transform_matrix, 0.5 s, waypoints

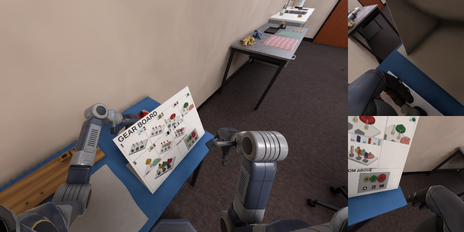R 387 -182 1010, 0 0 -100, 100 0 0, 96, tips 15 -12 123, 21 106 124, 4 106 125, -13 107 122, -28 104 102. L 550 199 902, 1 -7 -100, -57 82 -6, 25, tips 14 -26 125, 24 -66 125, 6 -67 125, -10 -42 57, -22 -41 52. Base. Head 0 46. Camera 114 1 1477, 70 0 -72, 0 -100 0
right matrix: 0.000 1.000 -0.002 0.387 1.000 0.000 -0.001 -0.182 -0.001 -0.002 -1.000 1.010; gripper: 0.096; thumb: 0.015 -0.012 0.123; index: 0.021 0.106 0.124; middle: 0.004 0.106 0.125; ring: -0.013 0.107 0.122; little: -0.028 0.104 0.102
left matrix: -0.820 -0.573 0.007 0.550 -0.572 0.818 -0.067 0.199 0.033 -0.058 -0.998 0.902; gripper: 0.025; thumb: 0.014 -0.026 0.125; index: 0.024 -0.066 0.125; middle: 0.006 -0.067 0.125; ring: -0.010 -0.042 0.057; little: -0.022 -0.041 0.052
base: 0.000 0.000 0.000
head: 0.002 0.799

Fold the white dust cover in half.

right matrix: 0.000 1.000 -0.002 0.387 1.000 0.000 0.000 -0.182 0.000 -0.002 -1.000 1.010
left matrix: -0.819 -0.574 0.004 0.550 -0.573 0.817 -0.065 0.200 0.034 -0.056 -0.998 0.920; gripper: 0.037; thumb: 0.015 -0.020 0.124; index: 0.024 -0.073 0.125; middle: 0.007 -0.073 0.125; ring: -0.010 -0.040 0.065; little: -0.021 -0.039 0.057
head: 0.012 0.797
